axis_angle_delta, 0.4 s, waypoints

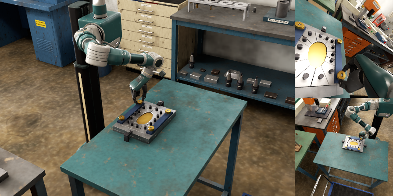R 414 -227 57, 0 0 -100, -50 -86 0, 10, tips 13 29 124, 15 64 125, 6 44 65, -10 41 58, -21 39 53. Base. Camera 1163 -1477 993, -41 74 -53, 88 48 -3

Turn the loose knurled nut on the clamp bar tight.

position: 0.2 0.1 0.0; rotation: 0.01 0.00 -1.00 53.0; gripper: 0.0; thumb: 0.5 1.3 -0.3; index: 0.1 -1.3 -0.3; middle: 0.0 0.1 -0.2; ring: -0.1 0.2 -0.2; little: 0.0 0.1 -0.2
base: 0.1 0.0 0.0
